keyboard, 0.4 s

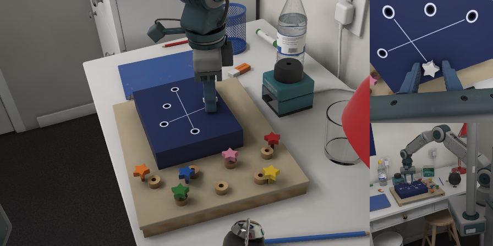R 4 466 670, 0 100 0, 2 0 100, 36. Camera 554, -6 61 79, 100 10 0

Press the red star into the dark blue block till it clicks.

> d14 r23 s12
